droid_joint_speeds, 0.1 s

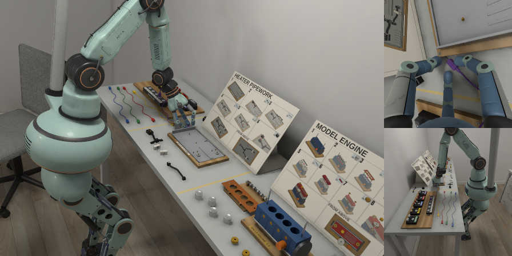R joints -5 29 133 -115 30 -16, 416 -69 28, 38 -40 -83, -57 60 -55, 26, tips 0 -21 147, 18 11 147, -19 11 147. Torso joints 258. Base. Camera -364 -1293 807, 48 73 -48, 86 -50 9

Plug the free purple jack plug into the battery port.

[0.02, 0.06, -0.02, -0.10, 0.01, 0.09, 0.88, 0.000, 0.000, 0.000, 0.000, 0.000, 0.000, 0.000, 0.000, 0.000, 0.000, 0.000, 0.000, 0.00]
